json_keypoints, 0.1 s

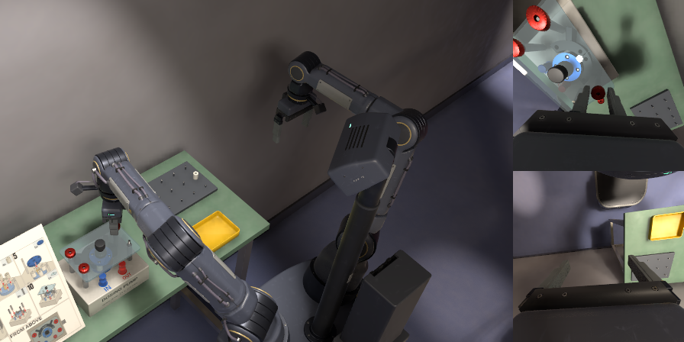R 396 -243 256, 0 0 -100, 0 100 0, 110. L 478 305 145, 0 0 -100, 78 -62 0, 32. Base. Camera -464 889 1479, 46 -54 -71, -67 -73 12
{"right": {"points": [396.3, -242.7, 376.4, 396.0, -307.8, 256.5, 396.2, -177.8, 256.3]}, "left": {"points": [478.0, 305.4, 264.8, 498.0, 288.8, 144.7, 457.0, 321.3, 144.8]}, "base": [0.0, 0.0, 0.000]}

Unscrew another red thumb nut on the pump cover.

{"right": {"points": [396.2, -242.8, 376.4, 395.9, -308.0, 256.5, 396.1, -178.0, 256.3]}, "left": {"points": [478.2, 305.1, 264.0, 482.7, 296.1, 144.0, 472.6, 313.8, 144.0]}}
